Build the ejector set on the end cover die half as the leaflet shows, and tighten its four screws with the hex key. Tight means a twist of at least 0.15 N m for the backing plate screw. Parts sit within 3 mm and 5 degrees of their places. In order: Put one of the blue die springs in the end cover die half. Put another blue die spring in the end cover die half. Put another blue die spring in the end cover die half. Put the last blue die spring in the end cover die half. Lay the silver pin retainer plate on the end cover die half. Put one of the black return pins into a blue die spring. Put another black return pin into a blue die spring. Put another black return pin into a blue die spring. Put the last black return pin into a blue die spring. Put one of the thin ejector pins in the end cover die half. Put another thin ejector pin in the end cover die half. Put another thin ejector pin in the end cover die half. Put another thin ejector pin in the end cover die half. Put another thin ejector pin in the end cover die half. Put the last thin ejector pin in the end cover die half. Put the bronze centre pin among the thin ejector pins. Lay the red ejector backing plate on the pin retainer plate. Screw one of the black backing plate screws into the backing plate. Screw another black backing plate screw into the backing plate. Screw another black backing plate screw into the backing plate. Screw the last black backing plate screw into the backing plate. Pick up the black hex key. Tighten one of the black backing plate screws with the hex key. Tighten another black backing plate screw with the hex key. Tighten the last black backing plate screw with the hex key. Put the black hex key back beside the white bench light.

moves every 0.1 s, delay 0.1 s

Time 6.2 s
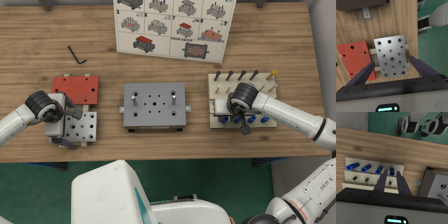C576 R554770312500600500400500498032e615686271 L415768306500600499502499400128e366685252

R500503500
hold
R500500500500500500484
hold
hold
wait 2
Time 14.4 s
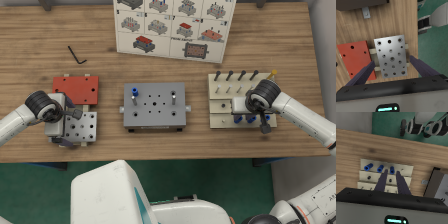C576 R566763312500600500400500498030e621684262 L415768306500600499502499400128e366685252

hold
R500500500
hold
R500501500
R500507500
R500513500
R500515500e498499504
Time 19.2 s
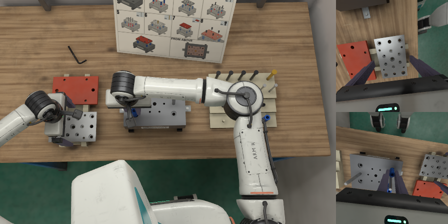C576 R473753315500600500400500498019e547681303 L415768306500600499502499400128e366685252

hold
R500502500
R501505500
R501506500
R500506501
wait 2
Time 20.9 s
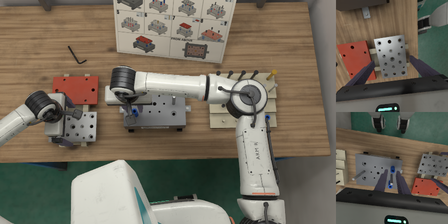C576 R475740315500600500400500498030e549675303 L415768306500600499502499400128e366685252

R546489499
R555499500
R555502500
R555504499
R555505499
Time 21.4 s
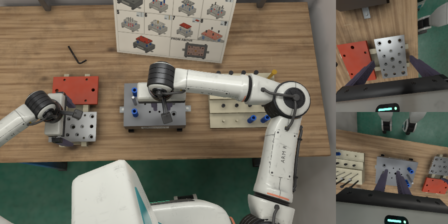C576 R502738315499600501400499498030e577675299 L415768306500600499502499400128e366685252

R555508499
R554512498
R554514499e543505474
R553515499e541504471
R553516499e539505468
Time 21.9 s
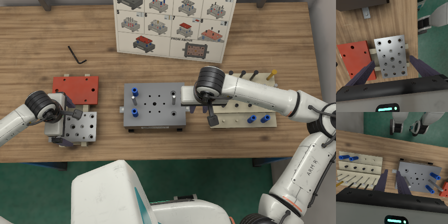C576 R532744314499600500400499498030e602678285 L415768306500600499502499400128e366685252

R553516499
R553515499
R552515499500500499500
R552516499
R552516500
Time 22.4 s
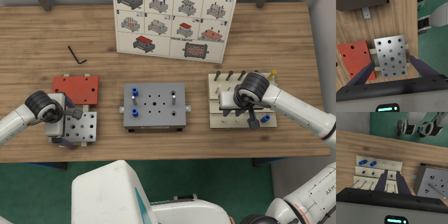C576 R561753313499600500400499498030e619681265 L415768306500600499502499400128e366685252

R548516499
R541517499
R526516500
R512514500
R504510500
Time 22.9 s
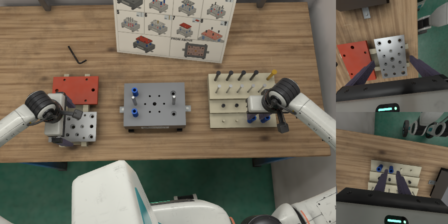C576 R579762313500600500400500498030e624682254 L415768306500600499502499400128e366685252

R501506500
hold
hold
hold
R499506500
R499513501
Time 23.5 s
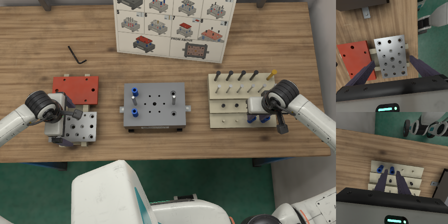C576 R579763313500600500400500498030e624683254 L415768306500600499502499400128e366685252

R500516501
R500515500
R499509500
R500503500
hold
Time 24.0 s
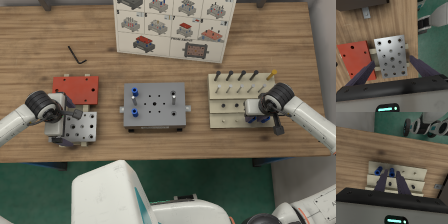C576 R578770313500600500400500498030e624684256 L415768306500600499502499400128e366685252

R500500500500500500486
hold
hold
hold
R500498500
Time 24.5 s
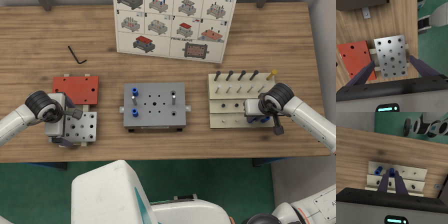C576 R578770313500600500400500498019e624684256 L415768306500600499502499400128e366685252

R500489500
R500477500500500500497
R498463500500500500497
R494455502500500500497
R480462506500500500497e494491516
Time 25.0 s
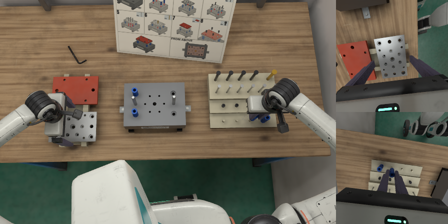C576 R577755313500600500400500498019e624682254 L415768306500600499502499400128e366685252

R464475511e486492531
R454484514e479495539
R451488514e475496539
R450490514
R451491515
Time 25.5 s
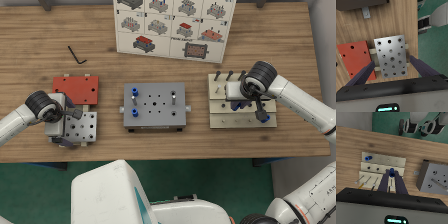C576 R554746320501600500400501498019e613679274 L415768306499600499502499400128e366685252

R450490515 L500500500
R450490515
R451490515
R451490514
R451491514e458493524
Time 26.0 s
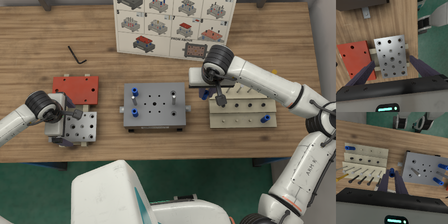C576 R524740329500600499400500498019e592677292 L415768306499600499502499400128e366685252

R452494514e456492521
R456506513
R463518511
R479527507
R494529502
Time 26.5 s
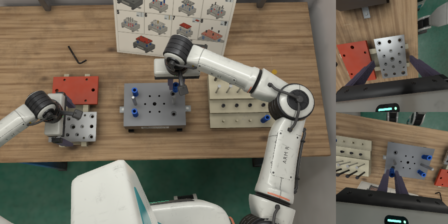C576 R506745335501600500400501498019e573678301 L415768306500600499502499400128e366685252

R501523500
R501513500
R501507500
R501504500
hold
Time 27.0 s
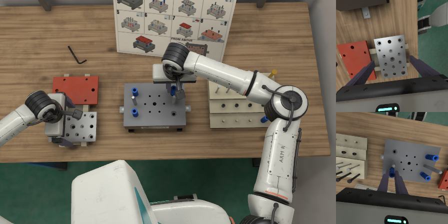C576 R506753335500600500400500498019e573681300 L415768306500600499502499400128e366685252

hold
R500500500
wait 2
R499503500
R499505500
R500506500
R500505500
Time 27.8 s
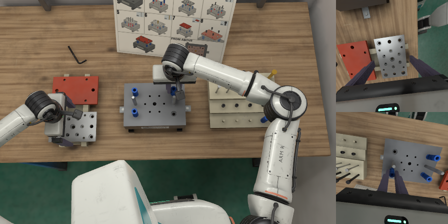C576 R506755335500600500400500498019e573682300 L415768306500600499502499400128e366685252

R500503500
R500501500
hold
hold
R500501500500500500515
R500501500500500500511
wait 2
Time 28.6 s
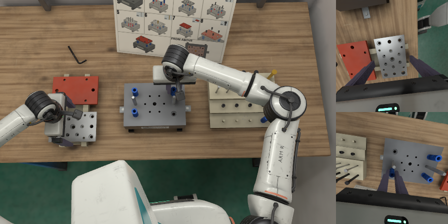C576 R506756335500600500400500498030e573683300 L415768306500600499502499400128e366685252

hold
hold
R500493500
R500483500
R501470500
R503458499
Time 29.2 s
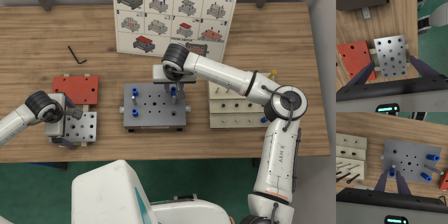C576 R506751335500600500400500498030e573680300 L415768306500600499502499400128e366685252

R515462496
R533482492
R546500489
R550509488
R550512488
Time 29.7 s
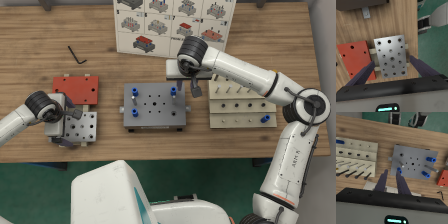C576 R524740330500600501400500498030e590676293 L415768306500600499502499400128e366685252

R549513488
R549514487
R550514487e535501469
R549513488e533501468
R549512488
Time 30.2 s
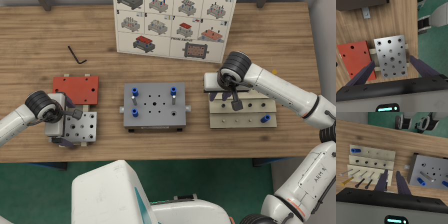C576 R549747324500600501400500498030e611679277 L415768306500600499502499400128e366685252

R549513487
R550513487
R549513488
R549513488
R546513489
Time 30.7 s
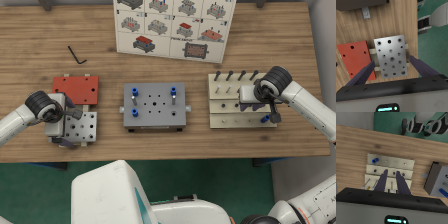C576 R575754317499600500400500498030e624681256 L415768306500600499502499400128e366685252

R540515490
R529515493
R515514496
R505511499
R502507500
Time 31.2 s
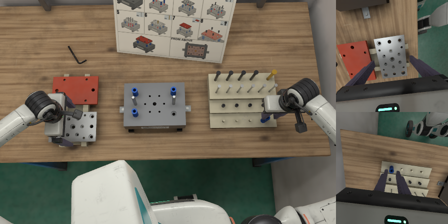C576 R591762313500600500400500498030e627681248 L415768306500600499502499400128e366685252

R500503500
R500501500
hold
hold
R500506501
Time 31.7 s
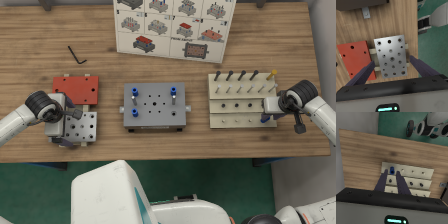C576 R591763313500600500400500498030e627682248 L415768306500600499502499400128e366685252

R499513501
R499517500
R499515500
R500509500
hold
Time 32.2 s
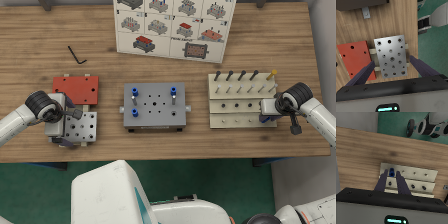C576 R591770313500600500400500498030e626683249 L415768306500600499502499400128e366685252

hold
R500499500500500500486
hold
R500500500
hold
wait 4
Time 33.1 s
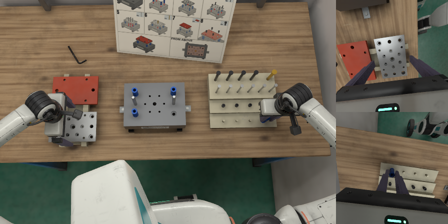C576 R591770313500600500400500498019e626683249 L415768306500600499502499400128e366685252

R500498500
R500488500
R499474500500500500497
R497461500500500500497
R491454501500500500497
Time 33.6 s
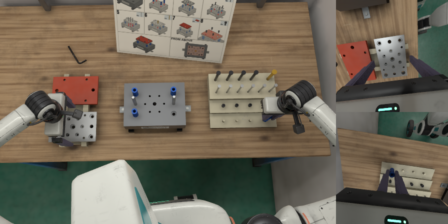C576 R590760313500600500400500498019e627681248 L415768306500600499502499400128e366685252

R474463501499500500497
R456478501e492496526
R447488501e487496532 Le500500500
R446491502500500500497e485497535
R446492501500500500497e480499537
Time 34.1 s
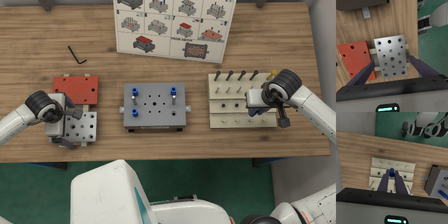C576 R566747314501600500400501498019e621679261 L415768306500600499502499400128e366685252

R445492501500500501497e477498537
R444492501500500501497e473496537
R445492501e470496537
R446492502e466496536
R445492501500500501497e462494534
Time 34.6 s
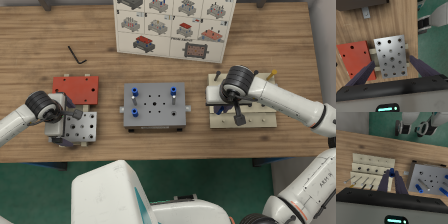C576 R536742315501600500400501498019e606677282 L415768306500600499502499400128e366685252

R445492501
R446492501
R447497501
R451506501
R469520501
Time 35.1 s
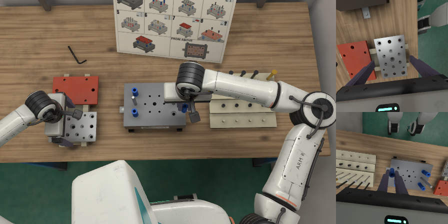C576 R510741315501600499400501498019e582676297 L415768306500600499502499400128e366685251

R488531501
R499527500
R501517500
R500508500
R501504500
